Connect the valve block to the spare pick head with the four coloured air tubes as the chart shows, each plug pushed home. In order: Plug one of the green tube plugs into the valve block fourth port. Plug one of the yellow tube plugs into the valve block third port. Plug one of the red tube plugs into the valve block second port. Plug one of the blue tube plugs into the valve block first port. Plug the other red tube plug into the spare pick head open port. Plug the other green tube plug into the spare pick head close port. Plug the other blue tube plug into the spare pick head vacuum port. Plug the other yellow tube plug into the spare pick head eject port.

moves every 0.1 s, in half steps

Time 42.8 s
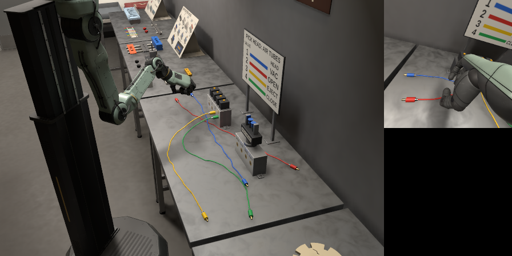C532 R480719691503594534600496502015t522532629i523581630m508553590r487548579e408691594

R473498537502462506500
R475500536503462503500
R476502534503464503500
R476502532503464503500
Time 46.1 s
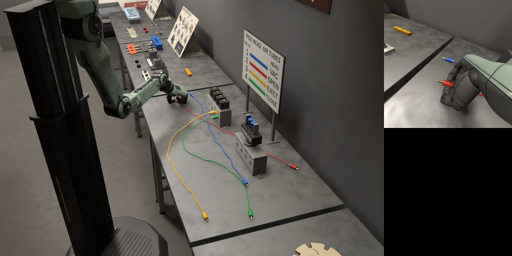C532 R470745714486593535593500538005t523538628i524571631m508553590r487548579e412689602

Rt499503500i500495500
Rt500501499i500498498m500500499
Rt500504498i501495497m500500496r500500497
Rt501507497i502493496r500500496
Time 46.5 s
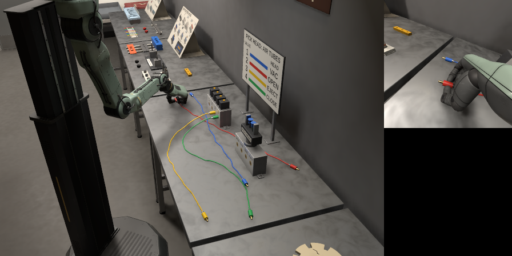C532 R470746714486593535593500538003t523539628i524569630m508553588r487548579e412689602

R499498498i501493497m500500496
R502486499t500508498i501492497m500500496r500500497
R502474499t500507498i501493497m500500496r500500497
R500468500t500504499i501496499m500500496r500500497
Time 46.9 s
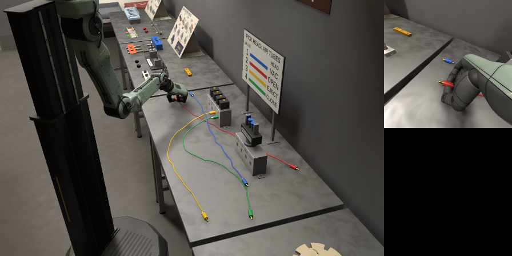C532 R470743714486593535593500538002t522539628i524568630m508553583r487548574e412689602

R500476500t501503499i501497499m500500496r500501497
R500490500m500500496r500501497
R500498500r500501497
Rm500501498r500501498
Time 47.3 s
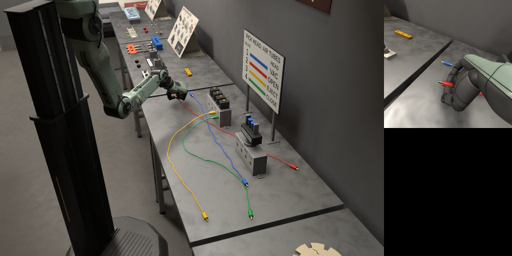C532 R470740714486593535593500538003t522539629i525569631m508553578r487549570e412689602

hold
R499496498500502500500r500502499
R501486496500504500500
R504480491499510498500
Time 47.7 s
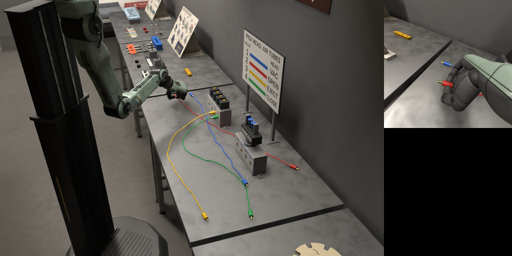C532 R470738713486593535593500536004t523538629i525569631m508554577r487551568e411689602

R508478483499520498500
R508476477498528499500
R511472472497532497500t500505498i500496498
R514472467497534497500i500495498
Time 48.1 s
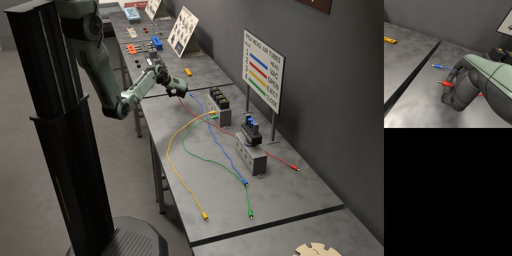C532 R472733708495593536598499517003t523539629i525569631m508554577r487552568e410690601

R517474464497536497500t501506497i501494497m500500499
R517474464495536497500t501507497r500500499
R518474462495536497500t501508496i501493496
R518476462497536497500t501509496i501492496
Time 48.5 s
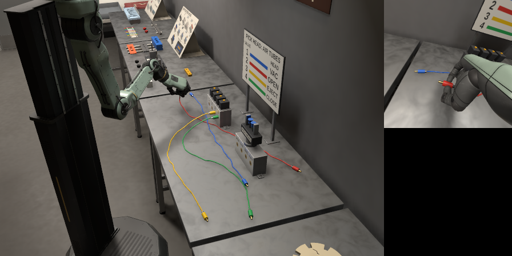C532 R476727700506594534599497490003t522539628i525568631m508554576r487552567e409690601

R519478463497536497500
R519482463495536497500
R521484465495536497500
R521490465495538497500
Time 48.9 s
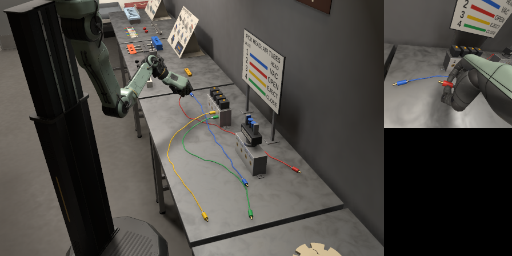C532 R481723691517594529593494463003t522539628i524568630m508554576r487552567e409689604

R521496465495538497500
R523500464495536497500
R523504464495536497500
R523508464497536497500
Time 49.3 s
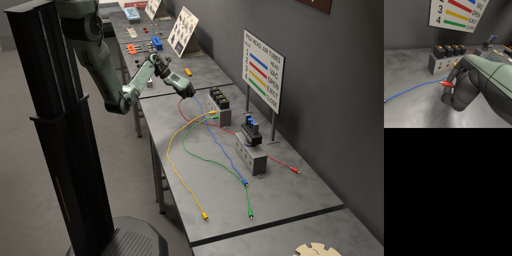C532 R487722683526594520579491439003t522539628i524568630m508554576r487552567e412687609

R525512464497536497500
R526516466495536497500t501507497i501494497
R526518466495536497500t501508497i501493497
R528518465497536497500t501507497i501494497
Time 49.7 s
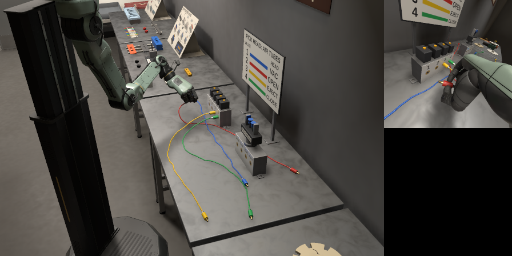C532 R493726674533594510558488420003t522539628i524568630m508554576r487552567e416685614

R528520465498536499500t501508497i501493497
R526520468498536499500i502492496
R525520472495536497500
R531520479495534497500
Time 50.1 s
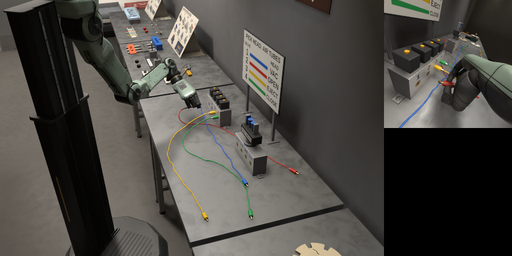C532 R499731667536593498533485407003t522539628i525568631m508554576r487552567e422680620

R540520489498528499500
R540518495499518498500
R531512500500508500500
R519506503
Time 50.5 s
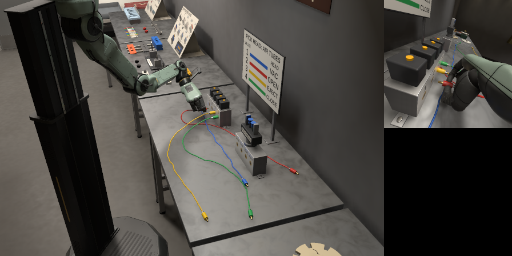C532 R507735665536593491519483403003t522539628i525568631m508554576r487552567e431674627

hold
Rt502506498i500495498
Rt501504499i499497499
hold
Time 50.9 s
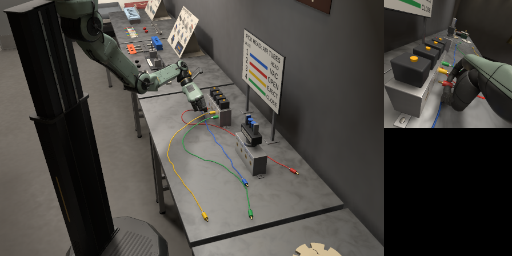C532 R508735665536593491519484403003t523539629i524568631m508554576r487552567e431673628

Rr500500501
Rm500500501
hold
hold
R505498503
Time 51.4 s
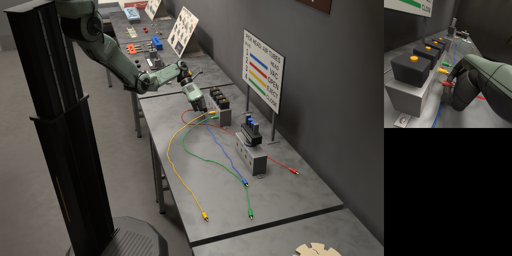C532 R508735665536593491519484403004t523538629i524568631m508554577r487552568e431673628

R509496504
R509498504
R507500502
R507500502
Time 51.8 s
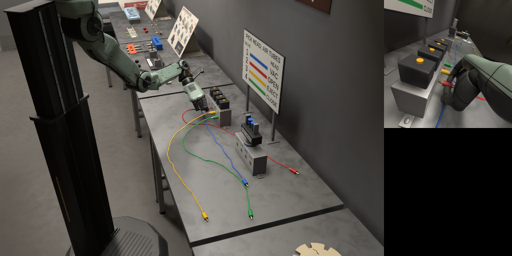C532 R510734666536593491519484403004t523538629i524568631m508554577r487552568e433671629

R507498502
R504498501
R504500501
R504500501
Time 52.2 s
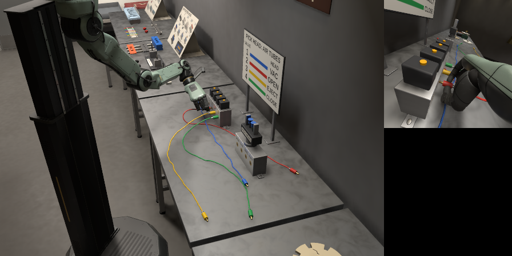C532 R511734667536593491519484403003t523538629i524568631m508554577r487552568e434670630

R504500501
hold
Rt501505498i501496498
Rt501506497i501495497
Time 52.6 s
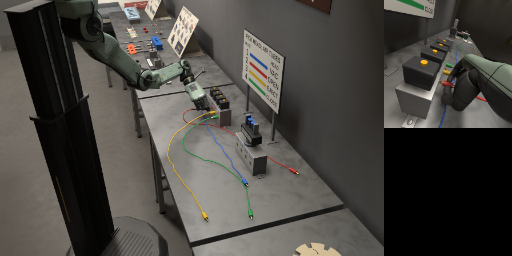C532 R511734667536593491519484403003t522539629i524568631m508554577r487552568e434670631

Rm500500499
R502500501t502509496i502492496
R505500503t502514493i502487493m500500501
R509500504t503519490i503483489m500500501
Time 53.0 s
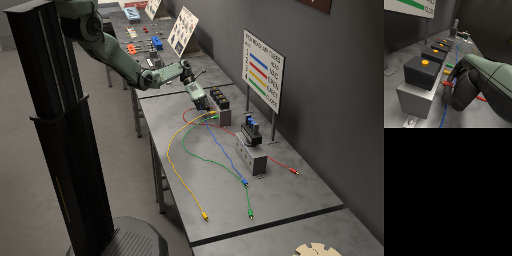C532 R512734667536593491519484403002t522540628i524568630m508554577r487552568e434670631

R511502503
R512502505t504519491i504482490m500500499
R510500506t503519491r500500499
R510498506
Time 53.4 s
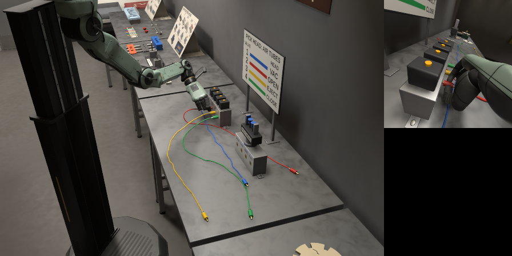C532 R513735667536593491519484403001t522541628i524568630m508554576r487552568e436668632

R512500505
R514500504
R514500506
R517500508
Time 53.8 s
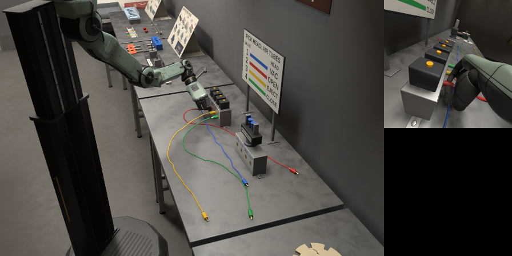C532 R514735667536593491519483403001t521541628i524568630m508554576r487552567e436668633

R519500507
R519500507
hold
R514498506
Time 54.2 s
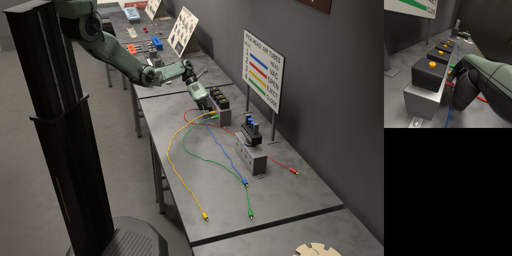C532 R515735668537593491519483403001t521541628i524568630m508554576r487552567e437667633

hold
hold
R505500503t502509496i502490495
R498500499t501500500i500499500
R498500499t500499500i500501500
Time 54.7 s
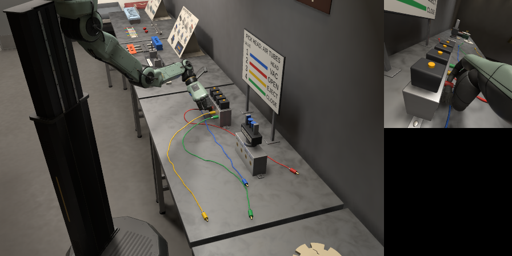C532 R514735667537593492519484403002t521540628i524569631m508554576r487552567e436668632

hold
Rt500500499
R499498498t500500499i500501499
R495490497t500496500i499505500m500500501r500500501
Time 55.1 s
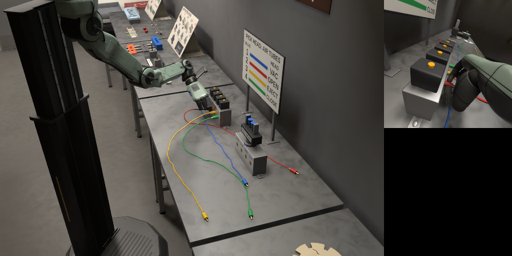C532 R514734667536593491519484403005t521538628i524570631m508554576r487552567e436668632

R489478497500498500500t500491501i498511499m500499506r500498505
R481462497500494500500t501491502i499509500m500500507r500497508
R473450499502492499500t501497500m500500507r500497508
R471458506502482499500t501501500m500500507r500499506
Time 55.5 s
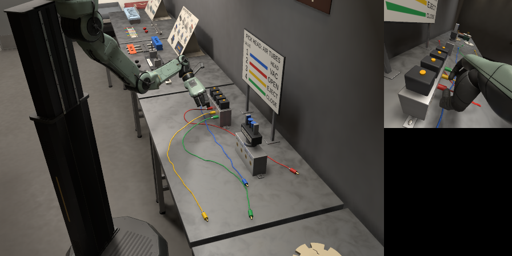C532 R510727667537593494523485404018t522530629i523580630m508553583r487548575e431673627

R473474516501472502500r500500504
R474488524501466502500t500501500m499499504
R476494532502464501500t500501500r500500502
R476498534502464501500m500500501
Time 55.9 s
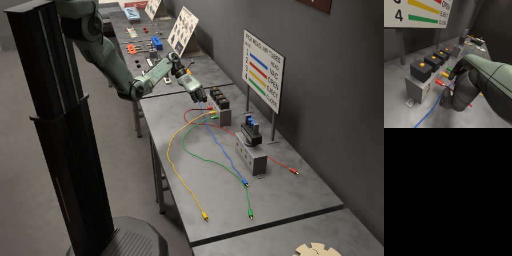C532 R504723673535593504546486412016t522532629i523581630m508552589r487548579e424680621

R475500538502464501500
R476500540502464501500
R477500542502464501500
R478502541503466503500
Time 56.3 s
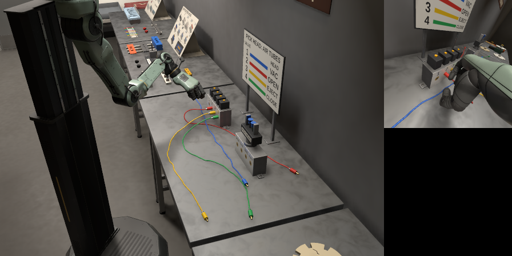C532 R499723682531594514569488428015t522532629i523581630m508553589r487548580e418683617

R481504543503464503500
R483504542503464503500
R485504542502464501500
R489504543503464503500
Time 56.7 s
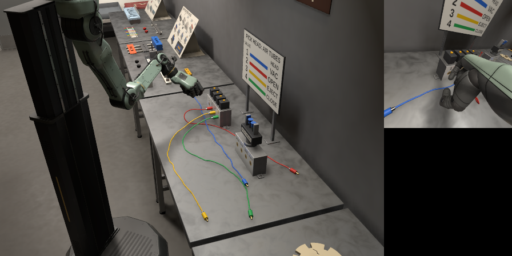C532 R494724692524594523586491450015t522532629i523581630m508553589r487548580e416685614

R496504543503464503500
R499506542503464503500
R501508539503464503500
R505508538505464503500
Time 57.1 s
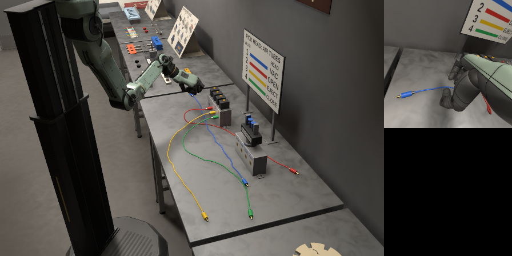C532 R493725702514594530597494475015t522532629i523581630m508553589r487548580e416685613

R507508538505466505500
R507510538504466505500
R508510537503464503500
R510512535503464503500
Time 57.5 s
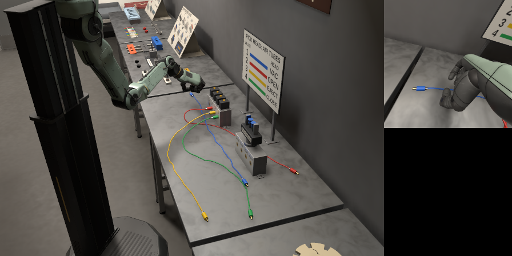C532 R494727711502594534600497502015t522532629i523581630m508553589r487548580e419684613

R509512533505464503500
R509514531505464505500
R506516529504466505500
R504522530503470503500
